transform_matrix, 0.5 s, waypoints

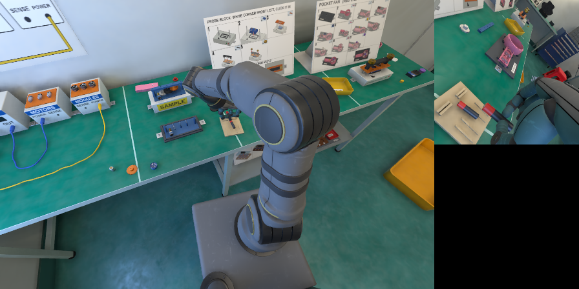R 424 -6 90, 0 0 -100, -1 -100 0, 2, tips 14 28 90, 16 46 92, 5 38 54. Base. Camera 7 143 602, 52 -13 -84, -23 -97 0
matrix: 1.000 -0.013 -0.001 0.424 -0.013 -1.000 0.001 -0.006 -0.001 -0.001 -1.000 0.090; gripper: 0.002; thumb: 0.014 0.028 0.090; index: 0.016 0.046 0.092; middle: 0.005 0.038 0.054
base: 0.000 0.000 0.000

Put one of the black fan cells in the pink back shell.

matrix: 0.853 -0.508 0.120 0.402 -0.503 -0.862 -0.066 -0.123 0.137 -0.004 -0.991 0.090; gripper: 0.000; thumb: 0.015 0.031 0.089; index: 0.016 0.043 0.089; middle: 0.005 0.037 0.055
